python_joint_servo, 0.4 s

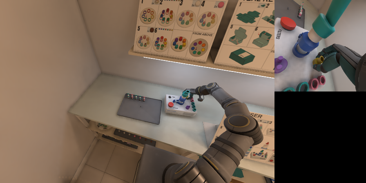R joints 41 68 49 63 -10 49 -71, 615 -47 88, 1 2 -100, 58 82 2, 19, tips 13 23 104, 20 54 106, 5 54 106. Torso joints 584. Base. Head 17 49. Camera 15 181 734, 63 19 -75, 29 -96 0
arm.servo_j([0.723, 1.182, 0.863, 1.095, -0.174, 0.862, -1.232])
arm.gripper.move(0.019)
arm.move_thumb(0.013, 0.023, 0.104)
arm.move_index(0.020, 0.054, 0.106)
arm.move_middle(0.005, 0.054, 0.106)
torso.move(0.584)
base.move(0.000, 0.000, 0.000)
head.move(0.299, 0.849)

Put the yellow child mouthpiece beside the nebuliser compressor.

arm.servo_j([0.725, 1.165, 0.867, 1.096, -0.171, 0.874, -1.223])
arm.gripper.move(0.023)
arm.move_thumb(0.013, 0.020, 0.105)
arm.move_index(0.020, 0.056, 0.106)
arm.move_middle(0.005, 0.056, 0.106)
